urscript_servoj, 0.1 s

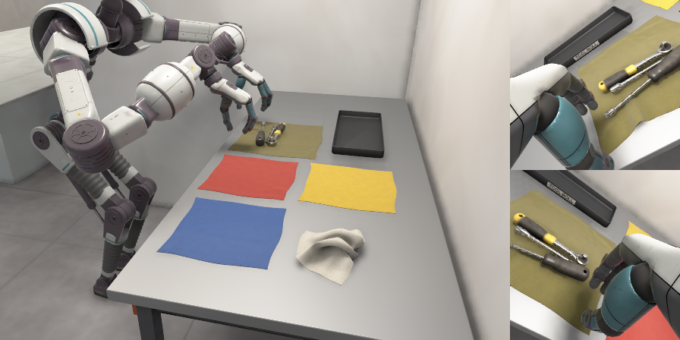R joints 78 47 -48 129 39 -95 58, 655 -151 937, 0 0 -100, 100 2 0, 37, tips 21 30 153, 30 87 155, 6 87 154. L joints 106 48 -82 130 45 -87 80, 640 95 935, 1 0 -100, -100 0 -1, 79, tips 22 -8 154, 30 -106 155, 6 -108 155. Torso joints 406. Base. Camera 1040 -1446 1435, -22 87 -44, 97 24 0
servoj([1.3591, 0.8156, -0.8342, 2.2456, 0.6817, -1.6665, 1.0178]) # right
rq_move(177) # right
set_thumb([0.021, 0.030, 0.153]) # right
set_index([0.030, 0.087, 0.155]) # right
set_middle([0.006, 0.087, 0.154]) # right
servoj([1.8501, 0.8458, -1.4307, 2.2648, 0.7804, -1.5216, 1.3959]) # left
rq_move(86) # left
set_thumb([0.022, -0.008, 0.154]) # left
set_index([0.030, -0.106, 0.155]) # left
set_middle([0.006, -0.108, 0.155]) # left
set_torso([0.406])
set_base([0.000, 0.000, 0.0000])

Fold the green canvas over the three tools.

servoj([1.3572, 0.8140, -0.8360, 2.2461, 0.6747, -1.6634, 1.0193]) # right
rq_move(176) # right
set_thumb([0.021, 0.029, 0.153]) # right
set_middle([0.006, 0.086, 0.154]) # right
servoj([1.8450, 0.8466, -1.4333, 2.2727, 0.7692, -1.5238, 1.4023]) # left
rq_move(114) # left
set_thumb([0.022, -0.018, 0.154]) # left
set_index([0.030, -0.101, 0.155]) # left
set_middle([0.006, -0.103, 0.155]) # left
set_base([0.000, 0.000, 0.0001])
